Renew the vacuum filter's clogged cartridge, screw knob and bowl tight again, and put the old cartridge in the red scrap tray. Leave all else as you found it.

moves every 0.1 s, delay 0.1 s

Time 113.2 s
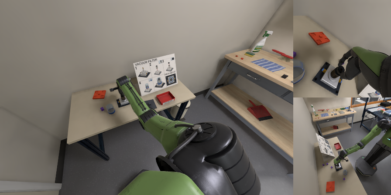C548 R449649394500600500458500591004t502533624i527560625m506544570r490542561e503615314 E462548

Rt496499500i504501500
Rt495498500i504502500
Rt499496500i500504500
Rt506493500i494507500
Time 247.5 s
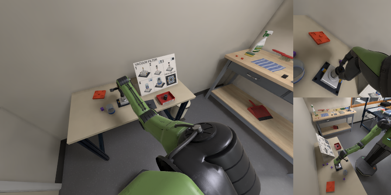C548 R449650394500600500458500591012t512528625i517564626m506544570r490541562e503615314 E462548

Rt502498500i499502500
Rt500496500i499504500
Rt498497499i502503499
Rt492500500i508500500
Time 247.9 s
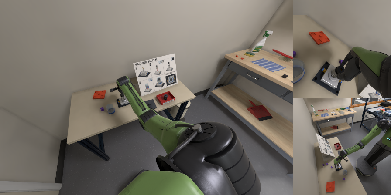C548 R449650394500600500458500591016t514525625i515568626m506544570r490541562e503615314 E462548

Rt487504500i513496500
Rt486507500i513493500
Rt492508499i508492499
Rt501510500i500491499
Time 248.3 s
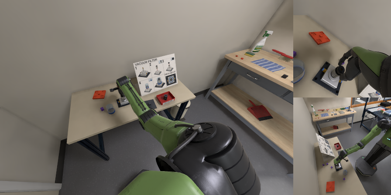C548 R449650394500600500458500591010t499528625i530563626m506544570r490541562e503615314 E462548

Rt508512499i494488497
Rt510512499i493488497
Rt511508499i494491497
hold
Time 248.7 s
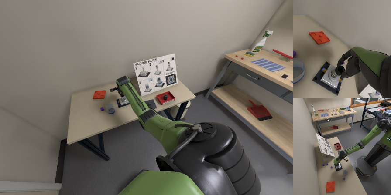C548 R449650394500600500458500591002t501534625i528558626m506544570r490541562e503615314 E462548

Rt511508499i494491497
Rt511509498i494491496
Rt512509498i494491496
Rt512510497i494490496
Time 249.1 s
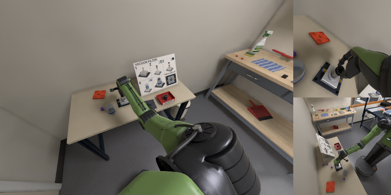C548 R449650394500600500458500591007t505531625i524561626m506544570r490541562e503615314 E462548

Rt512512497i495489496
Rt511513496i496488496
Ri498488496
Rt503510497i499490497
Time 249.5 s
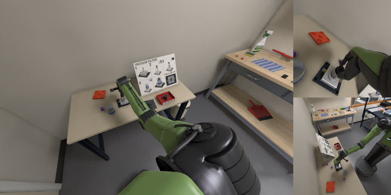C548 R449650394500600500458500591011t514528625i517564626m506544570r490541562e503615314 E462548

Rt501502499i500499499
Rt500496500i500505500
hold
Rt500497500
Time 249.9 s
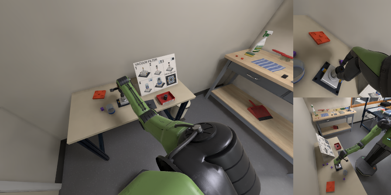C548 R449650394500600500458500591015t514526625i516567626m506544570r490541562e503615314 E462548

hold
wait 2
Rm500500502r500500501
Rt501500499i500501499r500499504
Rm500500502r500499504
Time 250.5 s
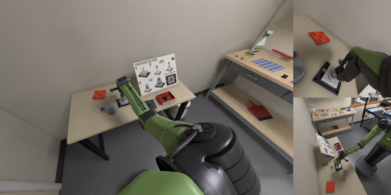C548 R449650394500600500458500591018t514524625i516569626m506544572r490541563e503615314 E462548

Rt501507500i500494500m500500503
Rt500505500i499496500
Rt500505500i500495500
Rt500502499
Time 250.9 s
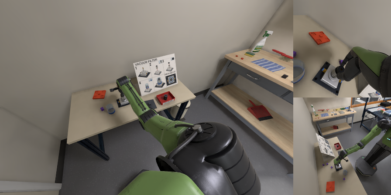C548 R449650394500600500458500591012t515527624i515565626m506544574r490540566e503615314 E462548

Rt500506498i501493498m500500499r500500499
Rt500510497i501489497m500500497r500500497
Rt501513497i502488497
Rm500500497r500500497
Rt501512497i501489497m500500497r500500497
Rm500500497
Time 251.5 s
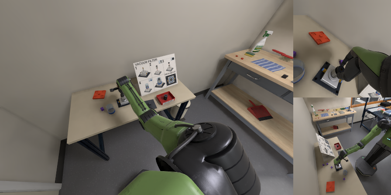C548 R449650394500600500458500591011t515528624i516564626m506544570r490540562e503615314 E462548

Rm500500497r500500497
hold
Rm500500497r500501497
hold
Rm500500497r500501498
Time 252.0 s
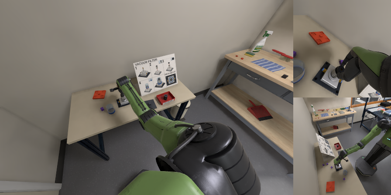C548 R449650394500600500458500591011t515528624i515564625m507544566r490541558e503615314 E462548

hold
Rm500501497r500501499
hold
hold
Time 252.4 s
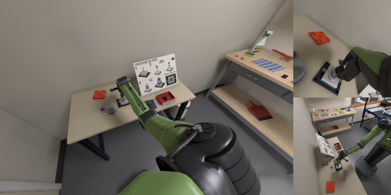C548 R449650394500600500458500591012t515528624i515564625m507545562r490542556e503615314 E462548

hold
Rt500508498i501492498m500500501r500500501
Rt500497500i500503500m500500502r500499502
Rt499495500i501505500m500500503
Rt494497500i505503500m500500503r500499502
Rt488501500i511499500r500500502
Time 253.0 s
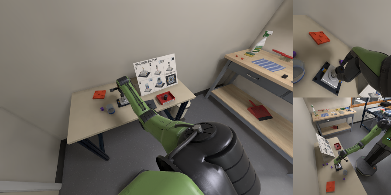C548 R449650394500600500458500591017t513525624i517568625m507545565r490541558e503615314 E462548

Rt486506500i514494500m500500502r500500502
Rt490508500i511493500r500500502
Rt497509500i503492499
Rt505511499i496489498m500500501r500500501
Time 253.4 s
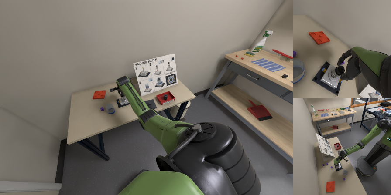C548 R449650394500600500458500591006t499532624i531561625m507545567r490541561e503615314 E462548

Rt509512499i493487497r500500501
Rt511508499i495491497
Ri495492497m500500501
Rt511507499i494492497
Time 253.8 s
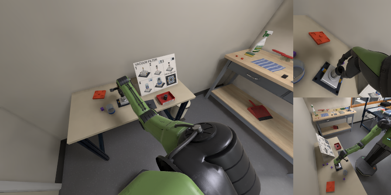C548 R449650394500600500458500591003t502534624i528558626m507545568r490541561e503615314 E462548

Rt511508498
Rt512509497i494491496r500500501
Rt513510497i494491496
Ri494490496
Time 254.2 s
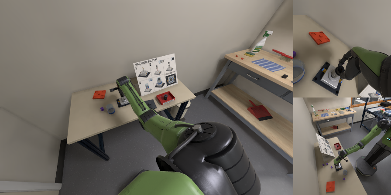C548 R449650394500600500458500591009t507530624i523562626m507545569r490541562e503615314 E462548

Rt512512496i495489496
Ri497488496
Rt505500500i497501500
Rt503497500i498504500
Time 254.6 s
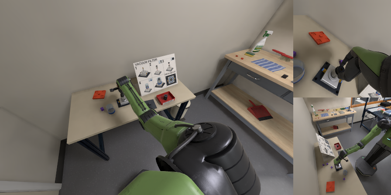C548 R449650394500600500458500591013t513527625i516564626m507545569r490541562e503615314 E462548

Rt502496500i499505500
Rt497497500i503503500
Rt491500500i509500500
Rt486505500i513495500
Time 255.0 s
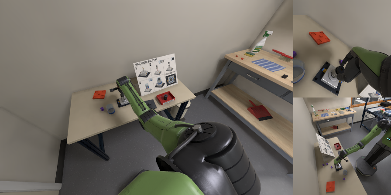C548 R449650394500600500458500591018t511524625i519568626m507545569r490541562e503615314 E462548

Rt487508500i513493500m500500501
Rt493509499i506492499
Rt502510499i499491498
Rt509512499i494488497
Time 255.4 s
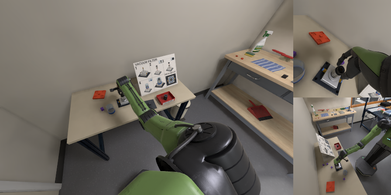C548 R449650394500600500458500591004t500534624i530559625m507545570r490541562e503615314 E462548

Rt510511499i494488497
Rt511507499i495491497
Ri494492497
Rt511507498i493492496
Rt512508498i493492496
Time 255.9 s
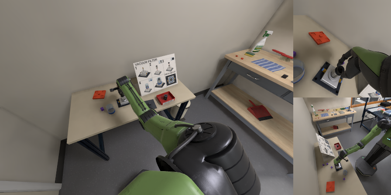C548 R449650394500600500458500591004t503533624i527559626m507545570r490541562e503615314 E462548

Rt513509497i494491496
Rt513510497i494491496
Rt514511497i495490496
Ri496489496
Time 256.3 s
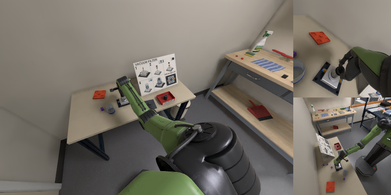C548 R449650394500600500458500591009t506530624i520562625m507545570r490541562e503615314 E462548

Rt512513497i498489497
Rt507497500i497503500
Rt507495500i498506500
Rt503496500i500505500
